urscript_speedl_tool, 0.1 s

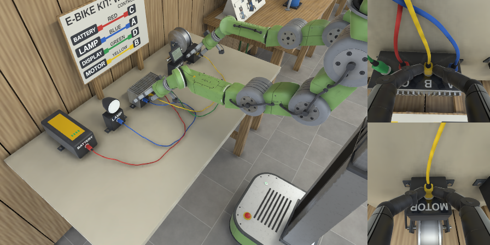R 85 798 1219, -50 79 35, -58 0 -81, 7, tips 18 -11 146, 18 12 146, -18 104 128, -18 -104 128. L -152 797 883, -59 69 42, -58 0 -81, 11, tips 18 12 145, 18 -15 147, -18 -104 128, -18 103 128. Base. Camera 1713, 0 75 66, 100 0 0

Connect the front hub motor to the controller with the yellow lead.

speedl(in_tool([0.000, 0.000, 0.000, 0.00, 0.00, 0.00]), a=5) # right
rq_move(255) # right
set_thumb([0.000, 0.000, 0.000]) # right
set_index([0.000, 0.000, 0.000]) # right
set_middle([0.000, 0.000, 0.000]) # right
set_ring([0.000, 0.000, 0.000]) # right
speedl(in_tool([0.000, 0.000, 0.000, 0.00, 0.00, 0.00]), a=5) # left
rq_move(236) # left
set_thumb([0.000, 0.000, 0.000]) # left
set_index([0.000, -0.024, -0.012]) # left
set_middle([0.000, 0.000, 0.000]) # left
set_ring([0.000, 0.000, 0.000]) # left
set_base([0.000, 0.000, 0.00])
